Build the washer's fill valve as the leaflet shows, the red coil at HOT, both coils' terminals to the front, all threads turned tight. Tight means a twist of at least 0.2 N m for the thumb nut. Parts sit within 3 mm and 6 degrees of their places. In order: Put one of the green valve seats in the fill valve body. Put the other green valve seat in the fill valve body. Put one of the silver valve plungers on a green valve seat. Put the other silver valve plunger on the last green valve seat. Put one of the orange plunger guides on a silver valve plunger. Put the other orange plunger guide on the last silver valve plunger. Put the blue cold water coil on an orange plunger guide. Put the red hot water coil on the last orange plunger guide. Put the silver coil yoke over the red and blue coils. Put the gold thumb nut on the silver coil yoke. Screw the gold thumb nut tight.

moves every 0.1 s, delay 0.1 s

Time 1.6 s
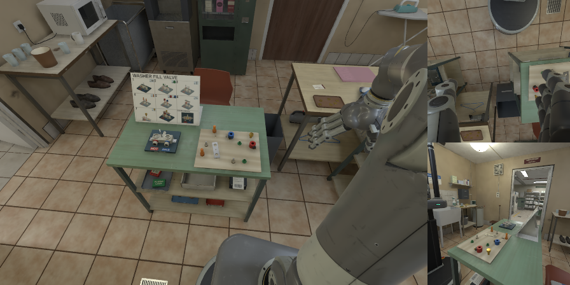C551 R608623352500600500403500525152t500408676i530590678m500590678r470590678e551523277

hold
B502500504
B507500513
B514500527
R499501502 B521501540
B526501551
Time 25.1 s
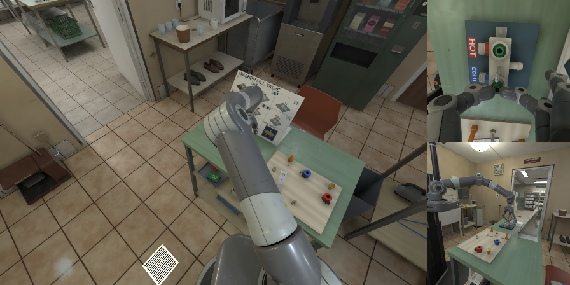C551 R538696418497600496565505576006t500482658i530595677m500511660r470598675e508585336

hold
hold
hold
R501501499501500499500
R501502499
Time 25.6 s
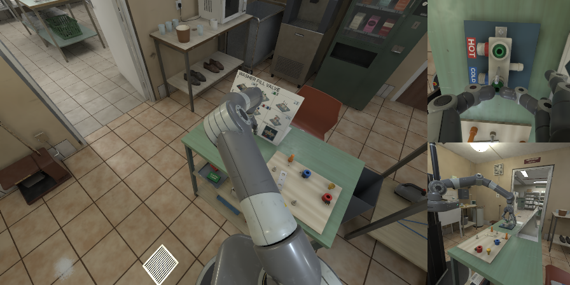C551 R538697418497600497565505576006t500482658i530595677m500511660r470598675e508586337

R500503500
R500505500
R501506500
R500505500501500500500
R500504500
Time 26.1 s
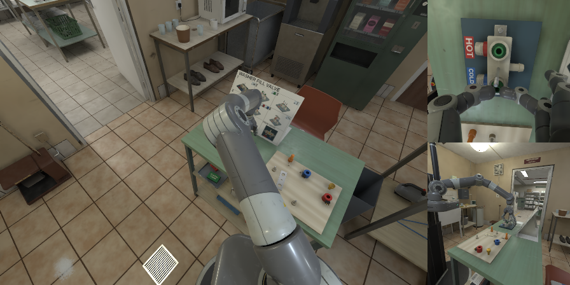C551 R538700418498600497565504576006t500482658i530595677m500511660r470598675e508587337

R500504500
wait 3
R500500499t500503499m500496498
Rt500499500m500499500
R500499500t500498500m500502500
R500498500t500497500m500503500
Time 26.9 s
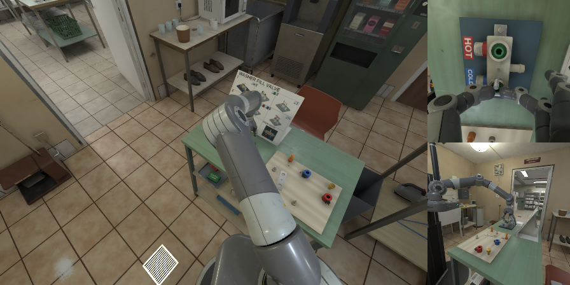C551 R538701418498600498565503576006t500482658i530595677m500511660r470598675e508587337

R500494500t500495500i500504498m500507500r500503498
R502490498500499500500t500488500i500516491m500515500r500514491
R511487490500497499500i500519489m500514500r500520487
R520487481501495499500t500493501i500519488r500519487
R529490472501493499500t500497500i500515489r500514490e503474490
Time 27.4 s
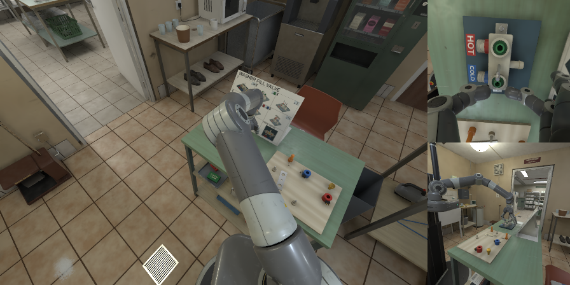C551 R540697416498600498564502577028t500472658i530607670m500523660r470609669e508583335

R536494466501491499500i500511491r500508493e506475491
R538498464501490499500t500500499i500508494
R539500463501490499500r500502498
R538501463501490498500
R538503464502490498500r500501499
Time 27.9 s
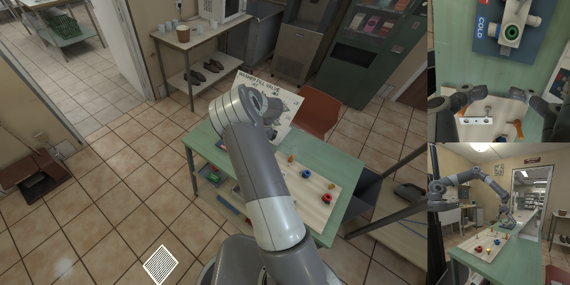C551 R559695398500600501550499587035t500469658i530624657m500528660r470623658e513569331

R535505467502491499500
R531508471501493499500e520490499
R523512478500495499500e514498502
R515515485500496499500e512502505
R508513492
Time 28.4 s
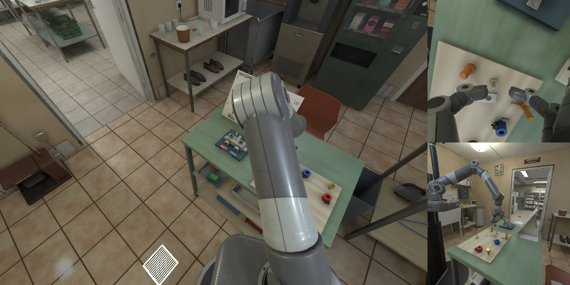C551 R576698382501600505535495593035t500470658i530625657m500528660r470624657e524561329

R503510497
R500506500
hold
hold
hold
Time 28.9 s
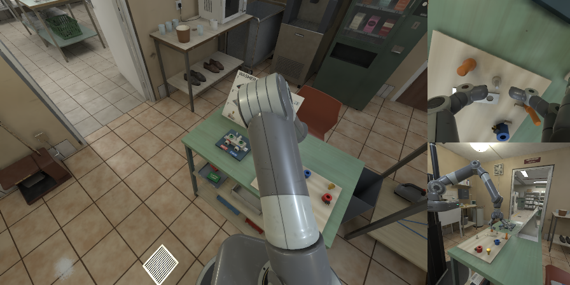C551 R579703379502600505534495594035t500470658i530624657m500528660r470624657e527563331

R500504500t500505500m500495499
R501509499
R501511499m500495500
R501511500t500503500m500495500
R500510500t500503500m500495500
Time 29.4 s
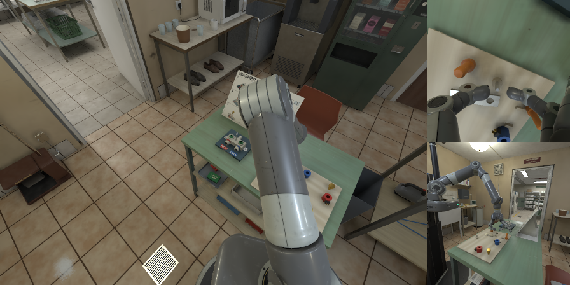C551 R579706379502600505534495594027t500474658i530624657m500524660r470624657e527564332

R500507499m500495500
Rt500503500m500495500
R500500500t500504500m500495500
Rt500504500m500495500
Rt500504500m500495500
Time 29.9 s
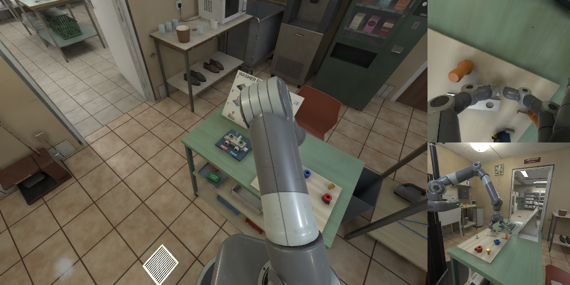C551 R579710379502600505534495594016t500477658i530624657m500516660r470624657e528566334

Rt500504500m500495500
Rt500504500m500495500
Rt500505499m500495500
Rt500500499m500499499
Rt500502498i500498501m500496497r500498502
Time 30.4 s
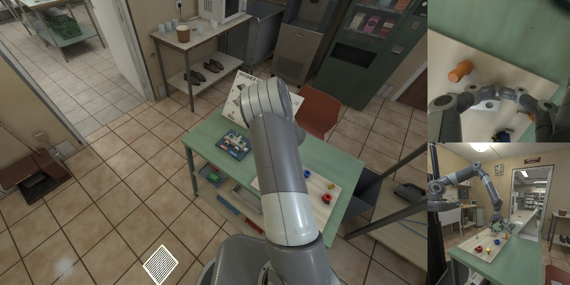C551 R579709379502600505534495594006t500482659i530624657m500511661r470624657e528566333

Rt500503497i500494505m500494495r500495505
R500497500i500493506m500493496r500493506
R500493500t500505498i500492506m500492497r500492506
R500488499i500492506m500493497r500492506
R500487499i500492506r500492506
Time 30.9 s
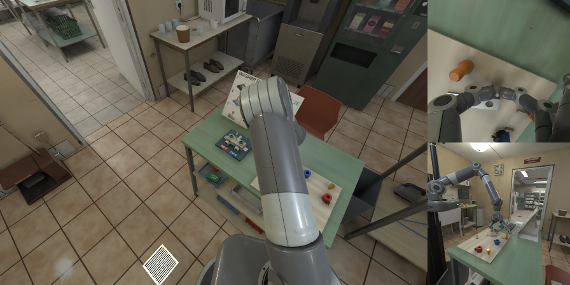C551 R579708379502600505534495594004t500482657i530618663m500510659r470617663e528565333

R500489500i500492505r500492505
R500492501i500492505m500493496r500492505
Ri500492505r500492505
R501499500i500492505r500492505
Ri500492504r500492505
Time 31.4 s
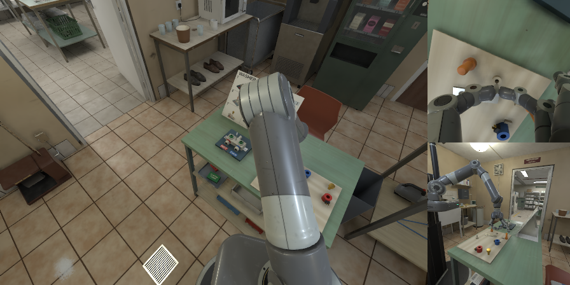C551 R579703379502600505534495594004t500482658i530606671m500510660r470606671e527562331

hold
R500499500
R498496502i500496501
R495491504
R489486510e488497495
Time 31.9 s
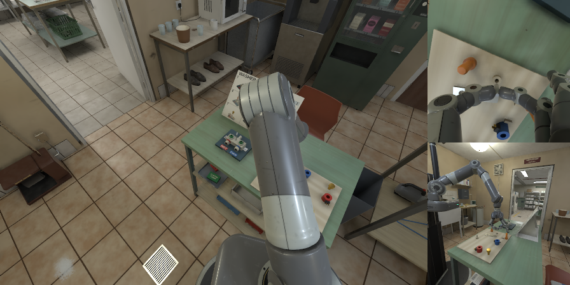C551 R579702379502600505534495594004t500482658i530597675m500510660r470598675e527562330

R482482517e482499494
R474480523e479500493
R469480528e479501494
R468480530e479503495
R467481531
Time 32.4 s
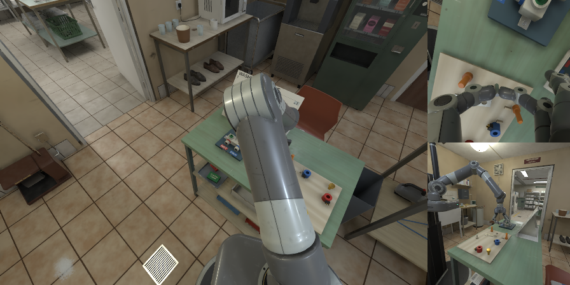C551 R568692390502600505534495594004t500482658i530594676m500510660r470598675e518561327

R466481531
R466482531
R465484532501500500500
R466486532501501499500
R465488532e486517505
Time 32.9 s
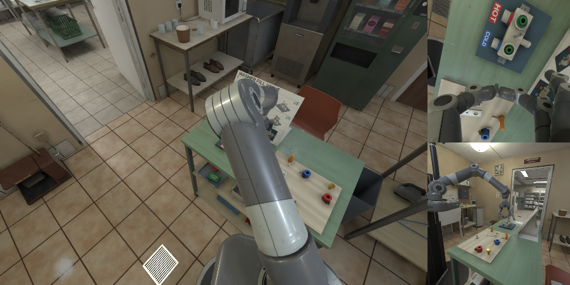C551 R549682407502600505534494594004t500482658i530594676m500510660r470598675e509565326

R464491533e489521508
R464499533e493525511
R467508531
R475520523
R484528515
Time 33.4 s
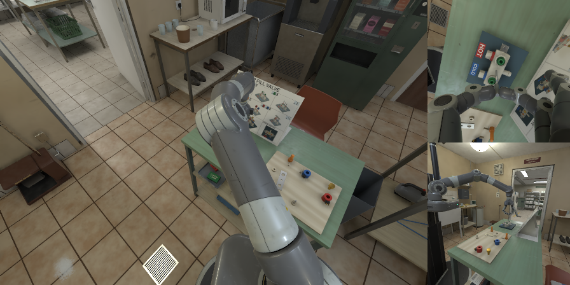C551 R530680425504600505535494594004t500482658i530594676m500510660r470598675e504577331

R493528507
R499524503
R500517500
R500512499
R500505500
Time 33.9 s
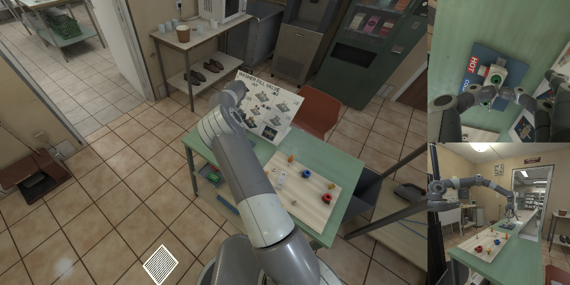C551 R525693429503600505535494594004t500482658i530594676m500510660r470598675e504588336

hold
hold
hold
R500501500501500500500
R500503500
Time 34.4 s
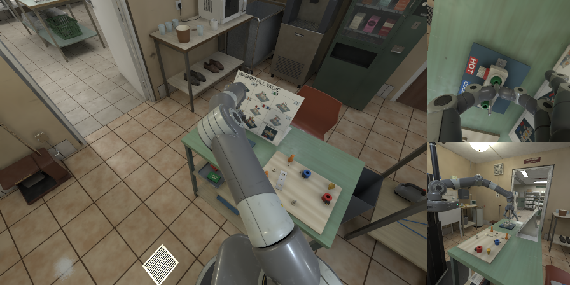C551 R525695429503600506535494594004t500482658i530594676m500510660r470598675e504588336

R500504499
R501505500
R501506500
R500506500
R500506500
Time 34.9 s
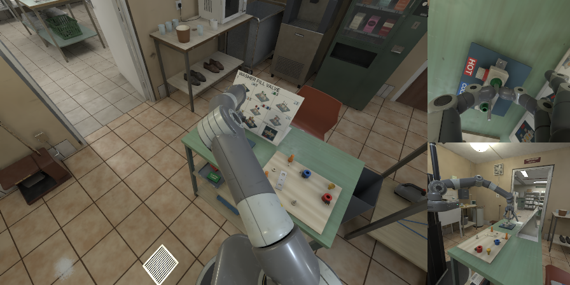C551 R525698429503600506535493594004t500482658i530594676m500510660r470598675e504589336

R500506500
hold
hold
hold
Rt500503499m500494497
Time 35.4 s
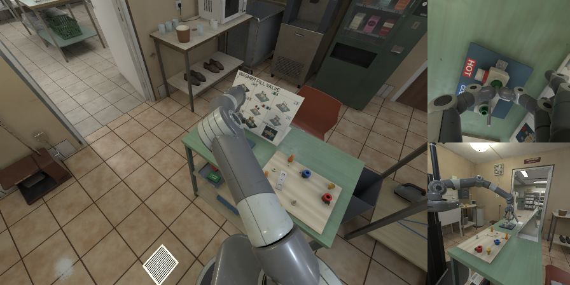C551 R525699429503600506535493594004t500483657i530594676m500509659r470598675e504590336

R500499500t500501500m500498499
Rt500499500m500501500
R500498500t500498500m500502500
R500495500t500496500m500503500
R501489499t500495500m500504500
R503478496t500488501i500514493m500514500r500513492e496487493
R506470491t500490500i500517491m500515500r500519488
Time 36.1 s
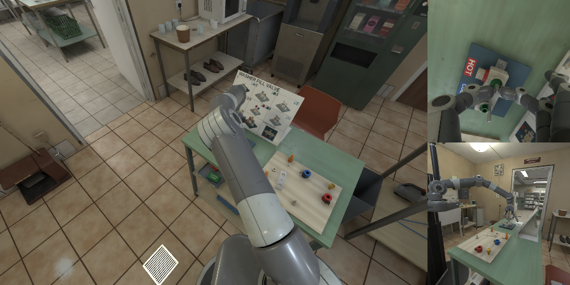C551 R525697429503600506535493594011t500479658i530594676m500513660r470598675e504588336

R514470479t500493500i500521488r500520487
R524475468i500515490r500514490
R529483462i500512491r500509493
R530491459i500509493r500505495
R530498458r500503497
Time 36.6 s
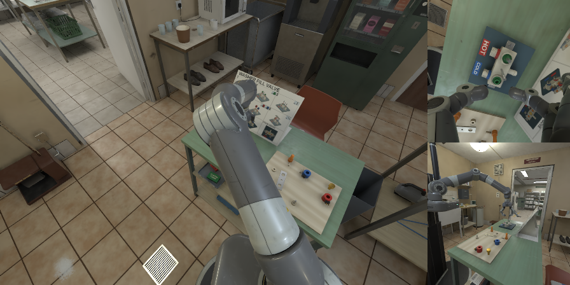C551 R534683416503600507535492594035t500470658i530618662m500528660r470621660e503571327

R531501457r500504496e505477486
R531503457i500501499r500505496
R530504458
R531506458
R531507458498499500500
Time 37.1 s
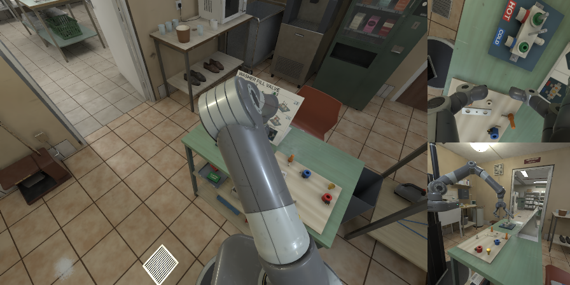C551 R551684393503600507534492594035t500469658i530624657m500528660r470624658e508557319

R530507458e516486494
R531507458499500500500e517487495
R531508458e520488496
R530509458
R530510458
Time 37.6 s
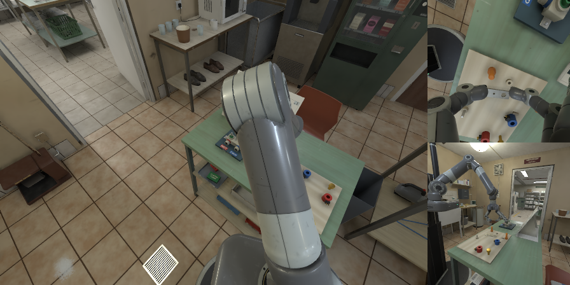C551 R568688369502600506534494594035t500469658i530625657m500528660r470625657e519548316

R529510459499500500500
R530511459
R530512460e531496502
R527513463e530499503
R523514467e530501503
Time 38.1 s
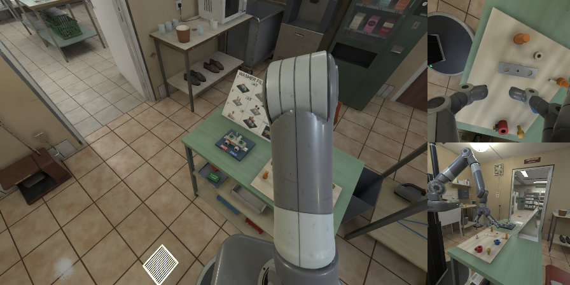C551 R584694347502600505534494594035t500469658i530625657m500528660r470625657e535543315

R518515474
R513515482
R507513491
R502510497
R500505499
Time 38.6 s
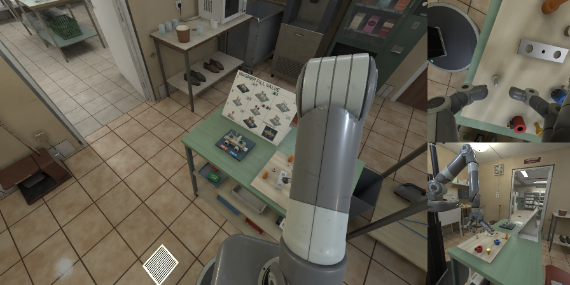C551 R593702334502600505534494594035t500469658i530625657m500528660r470625657e549545317

R500501500500500501500
hold
R500500500500500500500
hold
hold
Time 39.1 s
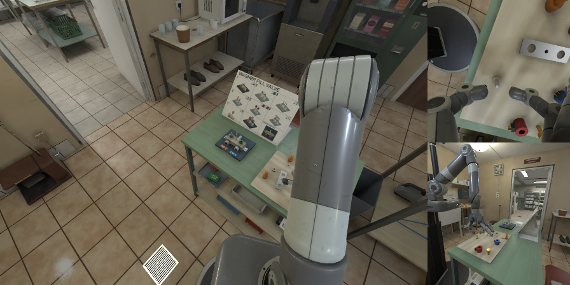C551 R593703334502600505534495594035t500469658i530625657m500528660r470625657e550546318

R500504500t500505500m500496500
R500509500m500495500
R500511500t500505500m500495500
R500511500t500503500m500495500
R501509500t500503500m500495500
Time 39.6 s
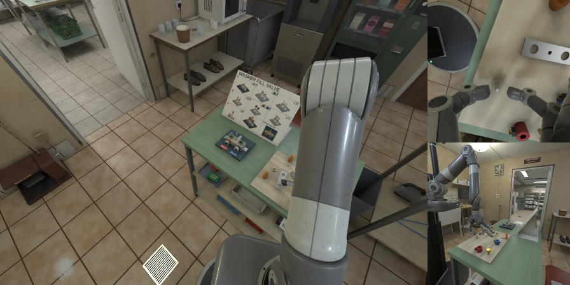C551 R593706334502600505534495594027t500474658i530625657m500524660r470625657e552547320

R500507500t500503500m500495500
Rt500503500m500495500
Rt500504499m500495500
Rt500504499m500495500
Rt500504500m500495500
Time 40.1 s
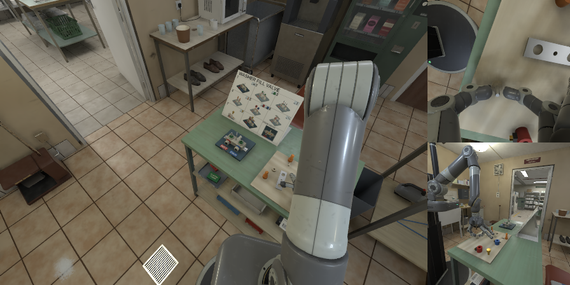C551 R593710334502600505534495594016t500477658i530625657m500517660r470625657e555549321

Rt500504500m500495500
Rt500504500m500495500
Rt500505500m500495500
Rt500500499m500499499
Rt500501498i500497502m500496497r500498502
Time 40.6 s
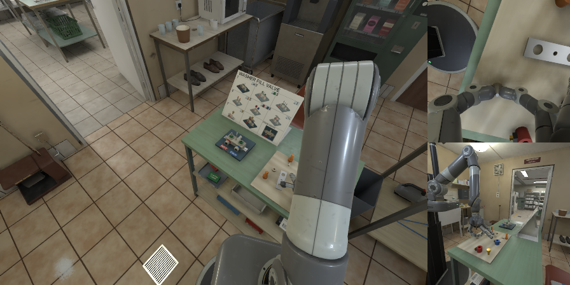C551 R593709334502600505534495594006t500482658i530625657m500511661r470625657e555549321

Rt500503497i500493506m500494495r500494506
R501497500i500493506m500493496r500493506
R501493500t500505498i500492506m500493497r500492506
R500489500i500492506r500492506
R499486500i500492506r500492506
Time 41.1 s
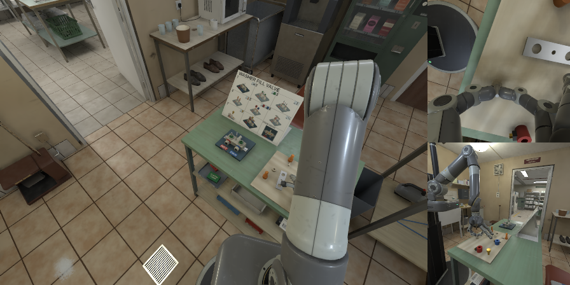C551 R593708334502600505534495594004t500482657i530617663m500510659r470618663e554548320

R500488500i500492505r500492505
R500493500i500492505m500493496r500492505
R500497500i500492505r500492505
R500499500i500492505r500492505
Ri500492504r500492505
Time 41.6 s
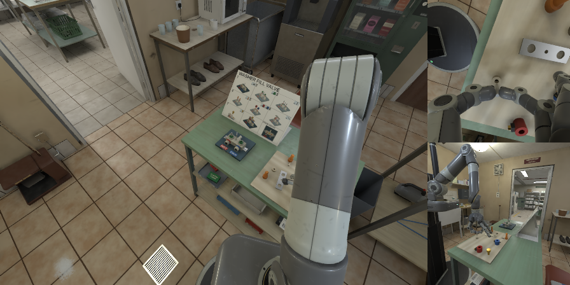C551 R593703334502600505534495594004t500483657i530605671m500510659r470606671e551545318

hold
R500499501
R498496503i500496501r500499500
R495492507
R490490515
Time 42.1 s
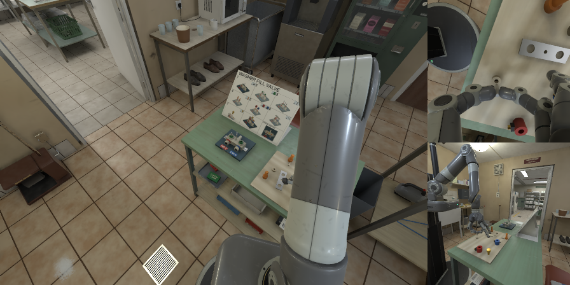C551 R593702335502600505534495594004t500483657i530597675m500510659r470598675e549545317

R484490525r500498500e470502502
R478490534
R473491539r500497501
R472491541
R473492542500500499500
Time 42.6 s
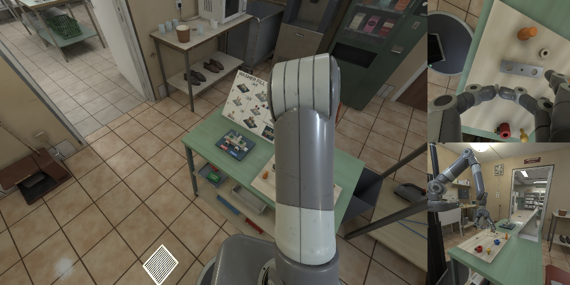C551 R583697350502600505534495594004t500483657i530594676m500510659r470596676e534546318

R472493542
R472493542
R472494542e475514505
R473494542e476516506
R472494543501500500500
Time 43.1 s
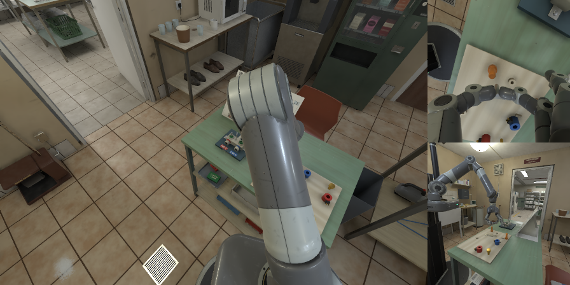C551 R568693373503600505534495594004t500483657i530594676m500510659r470595676e518552320

R472494543
R472495542
R472496542
R472497542501501500500
R473498542e488524511
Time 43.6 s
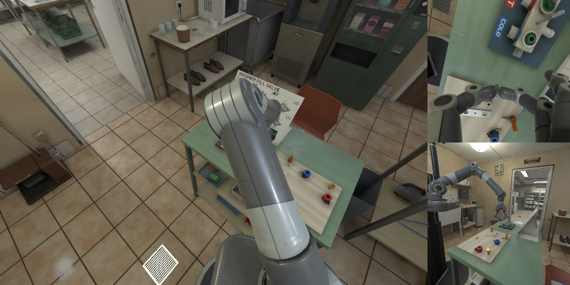C551 R552690396503600505534494594004t500483657i530594676m500510659r470595676e509562324

R475500539
R478503534
R483508525
R489512517
R495512508
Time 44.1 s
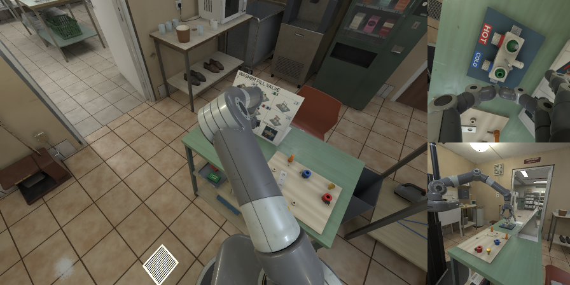C551 R539691416503600505535494594004t500483657i530594676m500510659r470595676e505576331

R499509502
hold
R500501500
R500500500
hold
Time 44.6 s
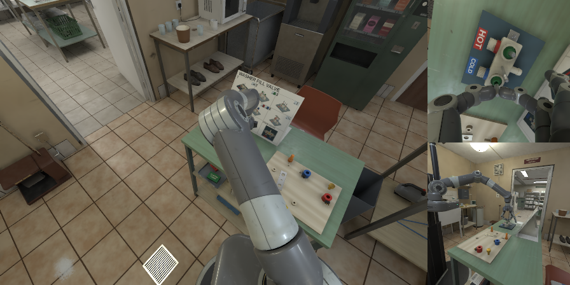C551 R538695418503600506535494594004t500483657i530594676m500510659r470595676e506579333

hold
hold
R500501500
R500502500500500499500
R500504500
R499505500
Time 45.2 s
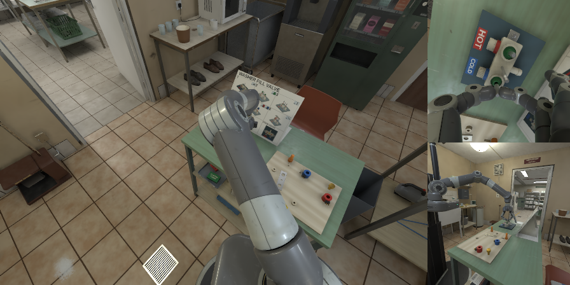C551 R538696418504600506535493594004t500483657i530594676m500510659r470595676e505579333

R500506500
R501507499
R501507499
R500505500
R500503500
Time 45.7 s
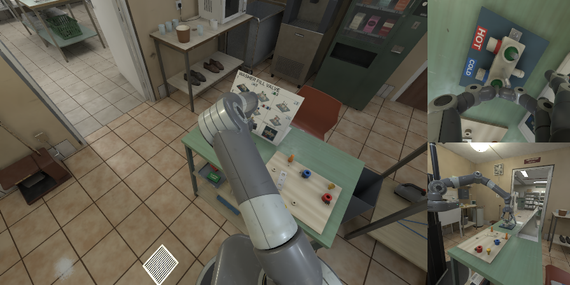C551 R538699418504600506535493594004t500483657i530594676m500510659r470595676e505581333

hold
hold
hold
R500500500t500502499m500496498
R500499500t500500501m500499500
Rt500498500m500501500
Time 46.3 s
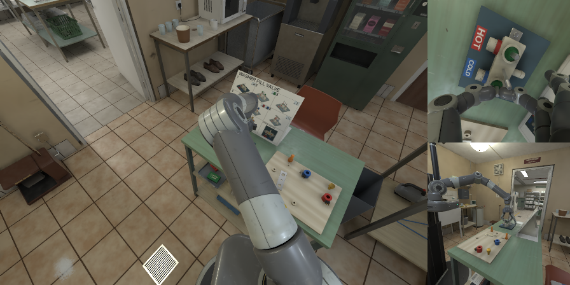C551 R538700418504600506535493594004t500483657i530594676m500510659r470595676e505581334

R500499500t500497500m500503500
R500495500t500496499m500504499
R501490498t500491501i500509496m500511500r500509496
R507486488t500485500i500519490m500518500r500517491
R514485476t500488501i500518490m500516501r500517490e499477488
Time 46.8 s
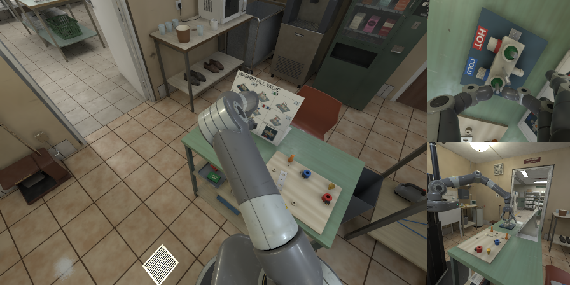C551 R538697417504600506535493594018t500476658i530598674m500518659r470599674e505580333

R520487464499500501500t500492500i500516490r500516489e502473486
R525491457i500513491r500514489e506471486
R526495455498499501500i500510492m500502500r500511492e509472486
R526497454498499501500i500507494r500507495e511475487
R526499454498500501500r500503497
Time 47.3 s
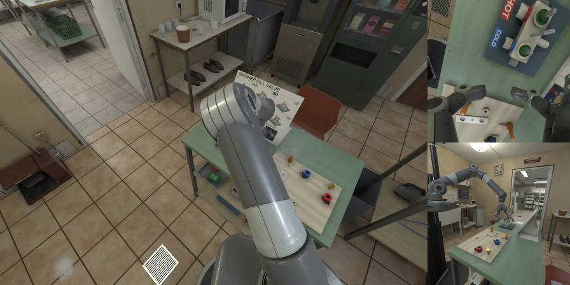C551 R550691396502600505534495594042t500466657i530621660m500531660r470623659e508564325

R526500455498500501500r500501499
R525503458r500501499
R522506462498500500500r500504496
R516510471498500500500
R510513481498500500500r500503497
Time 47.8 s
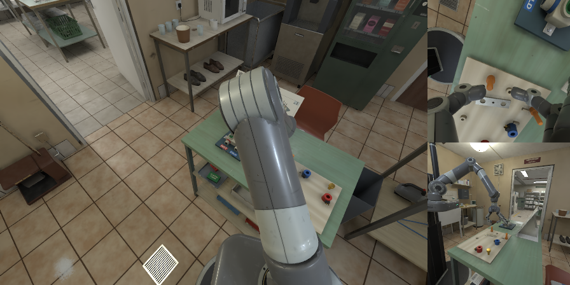C551 R563693373501600503534497594042t500466658i530624657m500531660r470622659e516553320

R506514490r500504496
R502511496
R500506499
hold
hold
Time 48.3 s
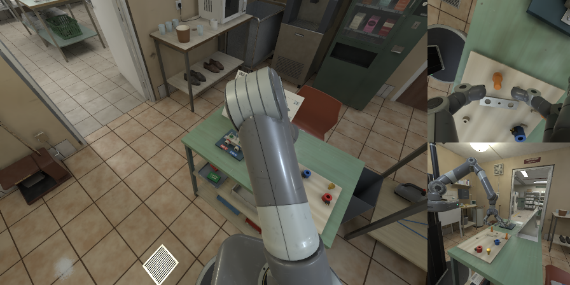C551 R565698369501600502534498594042t500466658i530624657m500531660r470622659e519554322

hold
R501503500t500506500m500495500r500503497e498503502
R501506500e499505504
R501509500m500495500e501506506
R500511500t500504500m500495500r500503497e502506506
R500511500m500495500e502506506
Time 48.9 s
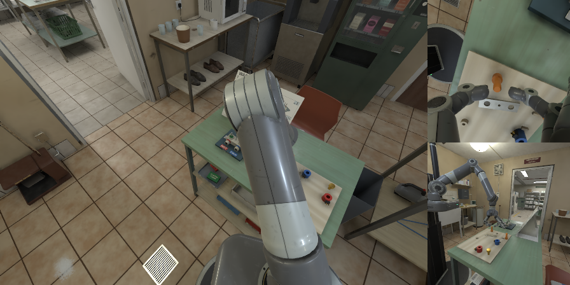C551 R566702369501600501534498594032t500471658i530624657m500527660r470621660e519556324

R500509500m500495500e502506505
R500506500t500503500m500495500e502504504
R500504500t500504500m500495500e501502502
R500502500t500504500m500495500e501501501
Rt500504500m500495500e501501500
